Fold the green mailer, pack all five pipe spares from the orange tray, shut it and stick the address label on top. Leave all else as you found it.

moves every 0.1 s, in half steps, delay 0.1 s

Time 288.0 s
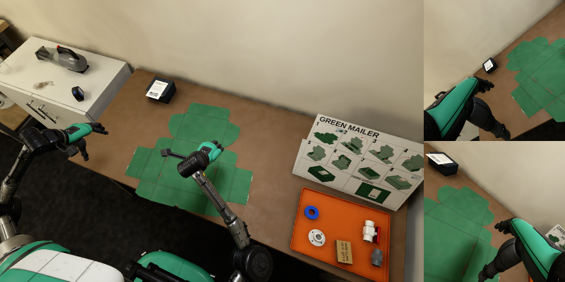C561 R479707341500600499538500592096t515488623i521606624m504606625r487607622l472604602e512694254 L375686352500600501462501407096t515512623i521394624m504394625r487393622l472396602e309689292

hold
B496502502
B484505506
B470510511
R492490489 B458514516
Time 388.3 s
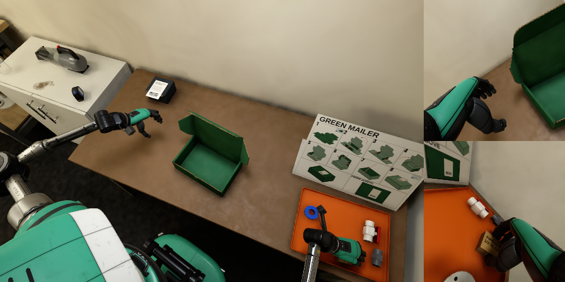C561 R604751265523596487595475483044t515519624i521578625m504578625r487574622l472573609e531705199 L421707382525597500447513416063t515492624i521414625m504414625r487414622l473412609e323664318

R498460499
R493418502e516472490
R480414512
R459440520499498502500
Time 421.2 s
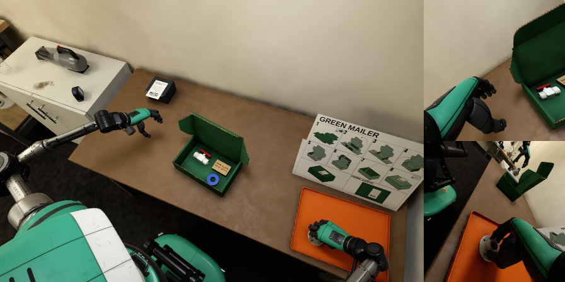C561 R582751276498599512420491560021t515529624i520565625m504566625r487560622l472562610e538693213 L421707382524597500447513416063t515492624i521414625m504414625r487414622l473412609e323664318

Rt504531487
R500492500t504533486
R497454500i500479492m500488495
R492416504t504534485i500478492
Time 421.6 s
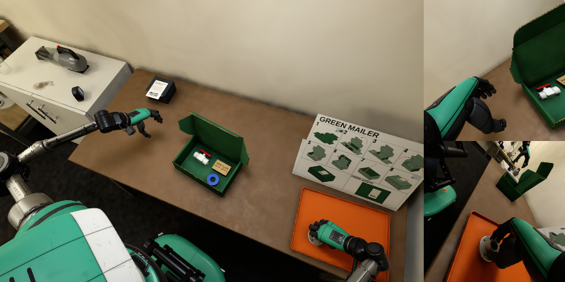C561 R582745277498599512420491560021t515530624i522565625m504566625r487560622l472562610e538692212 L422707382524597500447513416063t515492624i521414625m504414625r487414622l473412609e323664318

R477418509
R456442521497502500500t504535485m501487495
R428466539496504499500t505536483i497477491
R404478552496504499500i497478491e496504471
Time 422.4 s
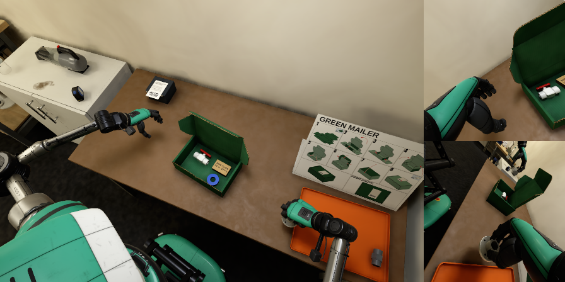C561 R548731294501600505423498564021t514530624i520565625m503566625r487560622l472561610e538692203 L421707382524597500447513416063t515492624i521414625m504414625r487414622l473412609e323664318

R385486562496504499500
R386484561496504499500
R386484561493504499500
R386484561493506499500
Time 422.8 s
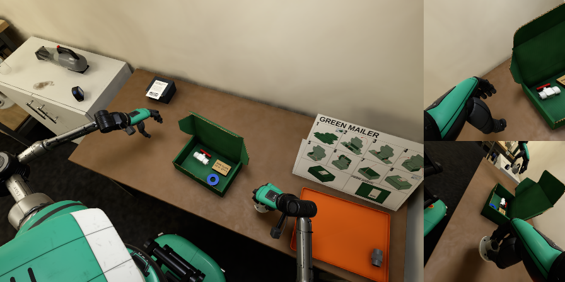C561 R524728307503600500425502566021t514530624i520565625m503566625r487560622l472561610e536696213 L421707382524597500447513416063t515492624i521414625m504414625r487414622l473412609e323664318

R384484559494506498500
R386486561496504499500
R389492569502502501500e474510577
R393496577510502503500
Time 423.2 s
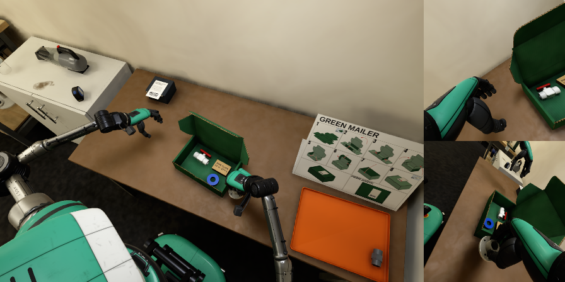C561 R499725321504600497427505569021t514530624i520565625m503566625r487560622l472561610e532699230 L421707382524597500447513416063t515492624i521414625m504414625r487414622l473412609e323664318

R393498580513500503500
R393500580513500503500
R395500581513500503500
R396504580515500504500
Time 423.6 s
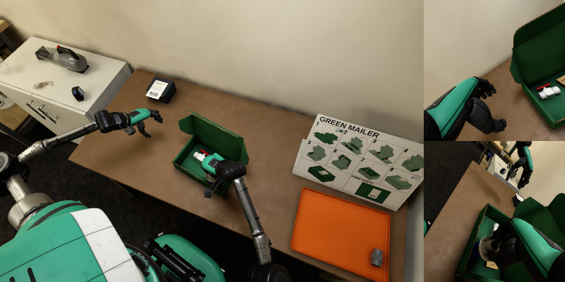C561 R476725338501600505427497569021t514530624i520565625m503566625r487560622l472561610e521702246 L421707382524597500447513416063t515492624i521414625m504414625r487414622l473412609e323664318

R396514580513500503500
R405524575509500502500
R442518547507500501500
R480506517
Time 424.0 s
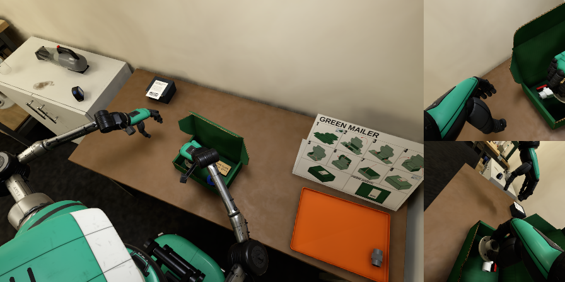C561 R457729353500599511427492568021t514530624i520565625m503566625r487560622l472561610e509702259 L421707382524597500447513416063t515492624i521414625m504414625r487414622l473412609e323664318

hold
hold
hold
hold
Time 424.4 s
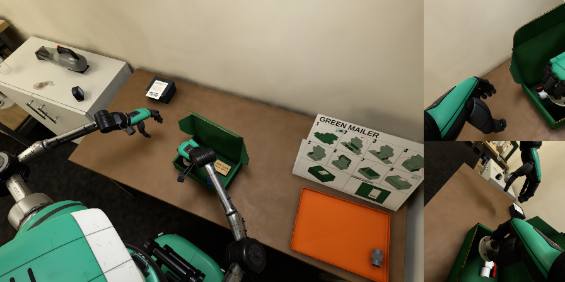C561 R457729353500599512427491568021t514530624i520565625m503566625r487560622l472561610e509703259 L421707381524597500447513416063t515492624i521414625m504414625r487414622l473412609e323664318

hold
Rt505535484i500476491m501486494
R503500500
hold
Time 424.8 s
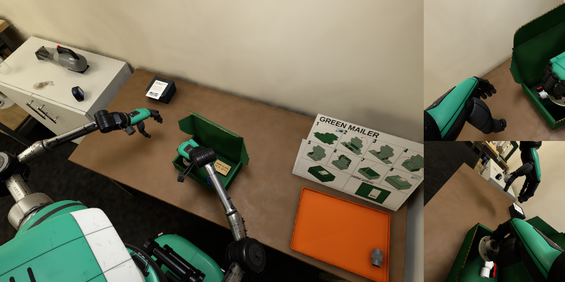C561 R457729353500599512427491568020t514530624i522564625m504566625r487560622l472561610e509703258 L421707382524597500447513416063t515492624i521414625m504414625r487414622l473412609e323664318

R500500500
hold
R498520499
R500556500
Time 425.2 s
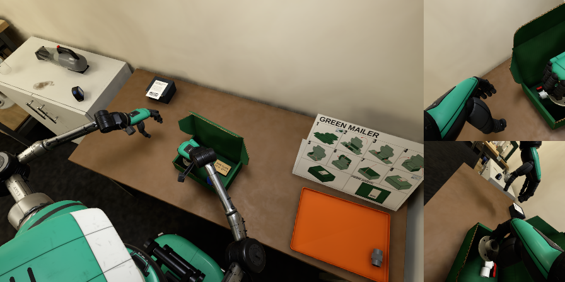C561 R457731353500599512427491568020t514530624i523564625m504566625r487560622l472561610e509703258 L421707382524597500447513416063t515492624i521414625m504414625r487414622l473412609e323664318

R501578498
R500576500500502500500
R500564500
R500550500
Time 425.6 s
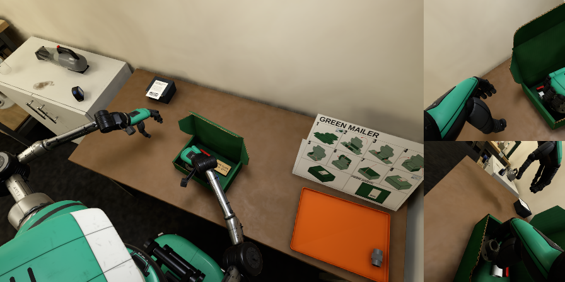C561 R457746353500599512428492569020t514530624i523564625m504566625r487560622l472561610e506709255 L421707382524597500447513416063t515492624i521414625m504414625r487414622l473412609e323664318

R500532500
R500514500
Rt503519494i498488496m501493497
Rt500501500i500499500m500499500
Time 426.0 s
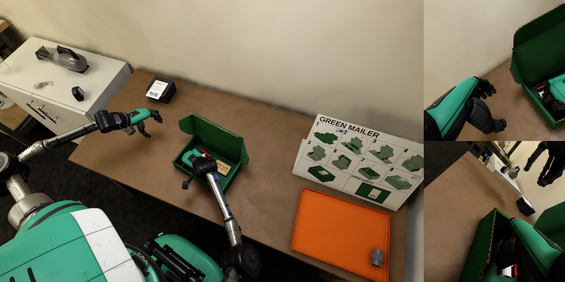C561 R457751353500599512428492569021t514529624i522565626m504566625r487560622l472561610e505710255 L421707382524597500447513416063t515492624i521414625m504414625r487414622l473412609e323664318

Rt500499500i500501500m500501500r500501500l500501500
Rt500499500i501502500m500502500r500502500l500502500
Rt500499500i500502500m500502500r500503500l500503500
Ri500502500m500503500r500504500l500504500
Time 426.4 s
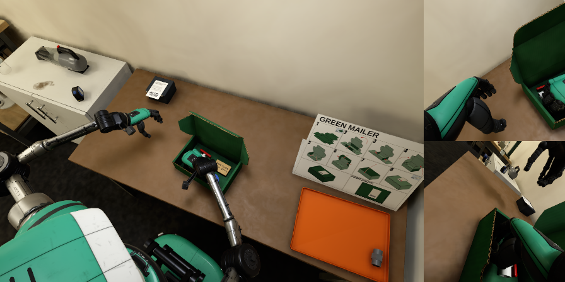C561 R457751353500599512428492569026t514527624i523567626m504569626r487561622l472563610e505710255 L421707382524597500447513416063t515492624i521414625m504414625r487414622l473412609e323664318

Rt501492500i499507500m500507500r500512500l500512500
Rt501491500i499508500m500508500r500513500l500514500
Rt501493500m500505500
Rm500501500l500504499
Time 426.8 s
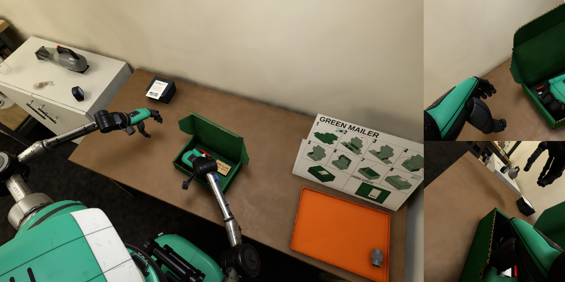C561 R457751353500599512428492569042t515518624i522575626m504576626r487575622l472578610e505710255 L421707382524597500447513416063t515492624i521414625m504414625r487414622l473412609e323664318

R500490500i499501500
R500442497
R500396497e524464515
R505390494
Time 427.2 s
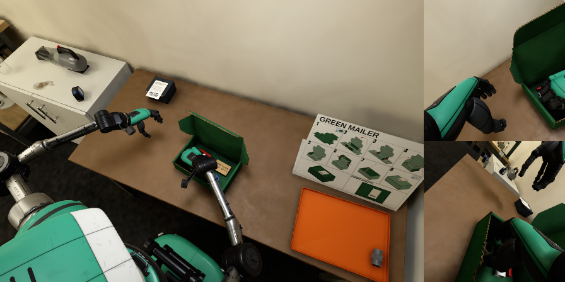C561 R458739353500599513428491569043t515518624i521575626m504576626r487576622l472578609e508706256 L421707382524597500447513416063t515492624i521414625m504414625r487414622l473412609e323664318

R513414488
R533444473496510502500
R555470460495524503500
R571486447493540502500
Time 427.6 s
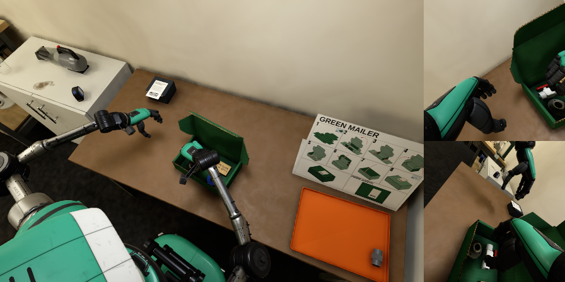C561 R464726348500599511434492575043t515518624i521575626m504576626r487576622l472578609e515703253 L421707382525597500447513416063t515492624i521414625m504414625r487414622l473412609e323664318

R581494438490552502500
R584498435489556501500
R586500436487556502500
R586500436489556504500
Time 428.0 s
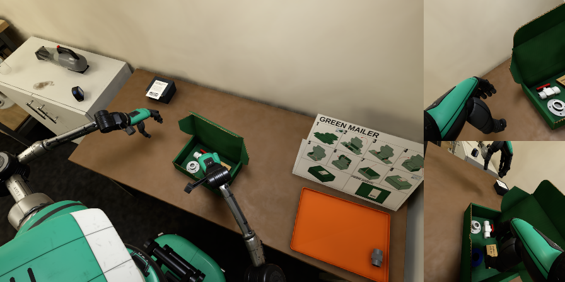C561 R482725334501600504469497595043t515518624i521575626m504576626r487576622l472578609e524705238 L421707382525597500447513416063t515492624i521414625m504414625r487414622l473412609e323664318

R587502435489558504500
R588502436489558501500
R590502437489556501500t500498500i500502500m500502500r500503500l500502500
R596504442494554498500t500492500i500508500m500508500r500508500l501505500
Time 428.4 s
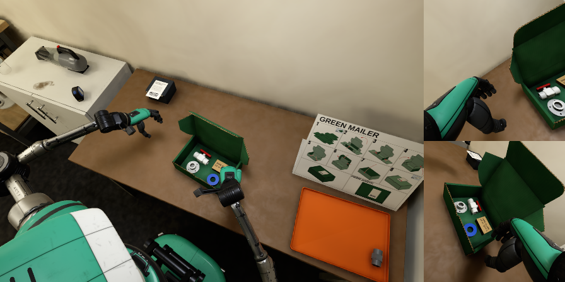C561 R501725320499600497511503599043t515518624i521576626m504576626r487576622l472578609e530705224 L421707382525597500447513416063t515492624i521414625m504414625r487414622l473412609e323664318

R602506448501554496500t500492500i500508500m500508500r500509500l500509500e521482432
R606508449504554493500l500507500
R608508450505554491500
R607508451505554491500
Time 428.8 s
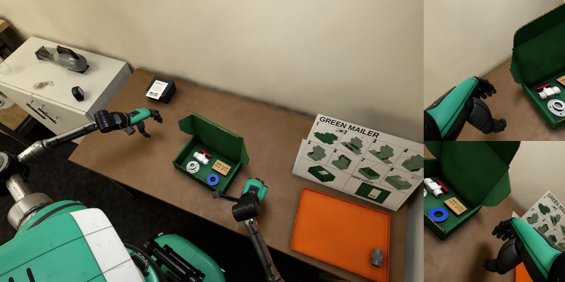C561 R524727309503600499549499587059t515510624i521584626m504584626r487585622l472587609e534701209 L421707382525597500447513416063t515492624i521414625m504414625r487414622l473412609e323664318

R607506451506552492500
R607508451506552492500
R608508450504554493500
R608508450504554493500e505484473
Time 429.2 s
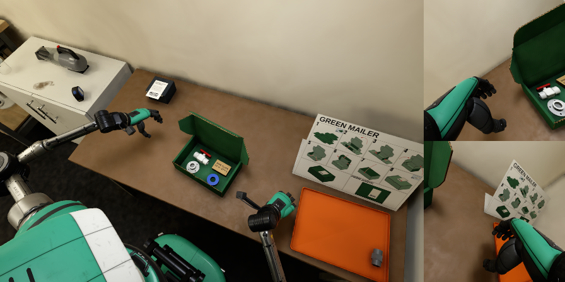C561 R547728299508600502579492561059t515510624i521584626m504584626r487585622l472587609e535698199 L421707382525597500447513416063t515492624i521414625m504414625r487414622l473412609e323664318

R607508451505554491500e505484478
R607508451505554491500
R607506451506552492500
R607508451506552492500
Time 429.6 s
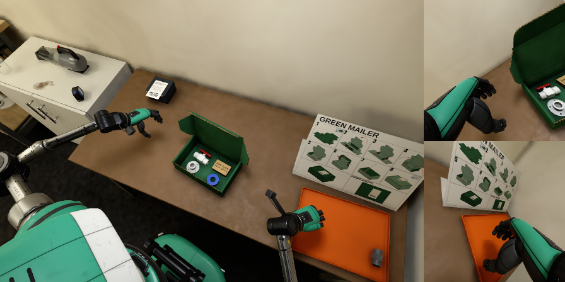C561 R570729288515599502596486526059t515510624i521584626m504584626r487585622l472587609e535696196 L421707382524597500447513416063t515492624i521414625m504414625r487414622l473412609e323664318

R608508450505554491500
R608508450504554493500
R607508451505554494500
R607508451506554492500e504502535
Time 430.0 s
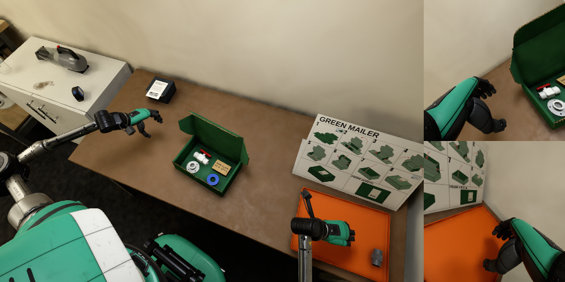C561 R594731277520598499597480486059t515510624i521584626m504584626r487585622l472587609e535697199 L421707382524597500447513416063t515492624i521414625m504414625r487414622l473412609e323664318

R605508453505552491500
R607508451505552491500
R607508451505548491500
R609508451502530494500
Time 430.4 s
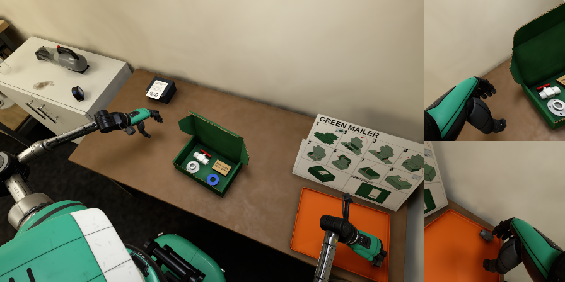C561 R617732266524597495583476450059t515510624i521584626m504584626r487585622l472587609e536697210 L421707382524597500447513416063t515492624i521414625m504414625r487414622l473412609e323664318

R604506454
R564504471
hold
hold
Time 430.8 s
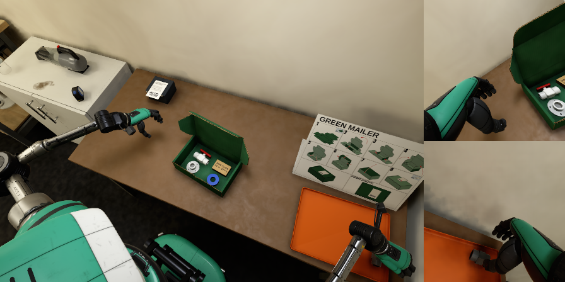C561 R631734259524597494581476446059t515510624i521584626m504584626r487585622l472587609e537694216 L422707382524597500447513416063t515492624i521414625m504414625r487414622l473412609e323664318

R499498502
R502506501500496500500t500504500i500498500m500497500r500498500l500496500
R505544497500482500500t500505500i500496500m500495500r500495500l500494500
R508582494501468498500
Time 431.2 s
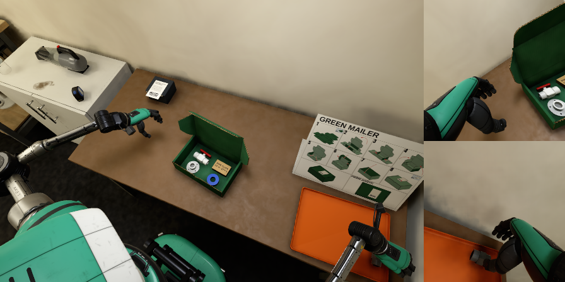C561 R632737260525597495584476451054t515513624i521582626m504581626r487583622l472583609e537695214 L421707382524597500447513416063t515492624i521414625m504414625r487414622l473412609e323664318

R505586497503476500500i500499500m500499500r500496500
R503570500t501511499i500495499m500497499r500494500l500496500e493512502
R499540502500498500500t500504500i500495500m500494500l500494500
Rt500498500i500490500m500489500r500491499l500489500
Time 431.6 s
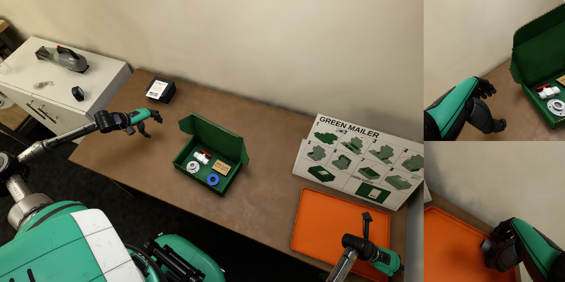C561 R633752259525597498588476460041t515520624i521577625m504577625r487576622l472578609e535698213 L421707382524597500447513416063t515492624i521414625m504414625r487414622l473412609e323664318

Ri500488500m500488500r500488499l500487500
Ri500487500m500487500r500487500l500487500
R500502500t500506499i500496499m500499499r500494500l501497500
Rt502524496i500492497m500497498r500497500l501499500
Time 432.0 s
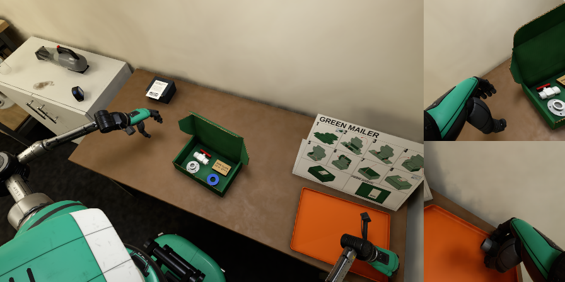C561 R633751259526597498588476460033t515516624i521564626m504564626r487563622l472564609e535698213 L421707381524597500447513416063t515492624i521414625m504414625r487414622l473412609e323664318

Rt503538489i499486494m500494496
Rt504538486i499479492m501489496
Rt503536486i499475491m501486495r500499500l500499500
Rm501485495r500497500l500498500
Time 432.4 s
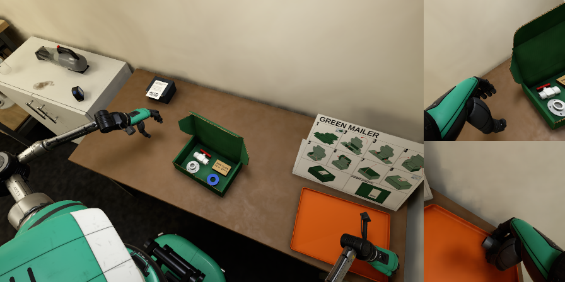C561 R633752259525597498588476460027t516525624i521567625m504567625r487563622l473564609e535698213 L421707382524597500447513416063t515492624i521414625m504414625r487414622l473412609e323664318

Rt503535486i499474490
Rr501494498
hold
Rt502532488i498478492
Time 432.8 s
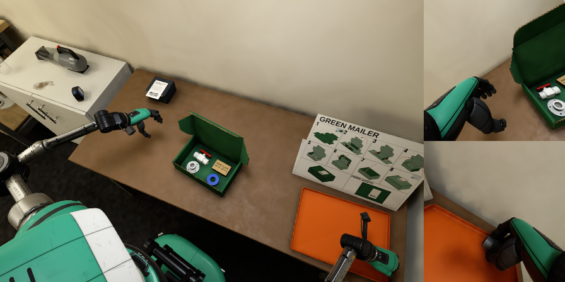C561 R633752259526597498588476460025t516525624i522565625m504566625r488560621l473563609e535698213 L421707382524597500447513416063t515492624i521414625m504414625r487414622l473412609e323664318

Rt500525492i498483494m501488495r500498499
Rt500525492
R500494500
R497456500m501489496
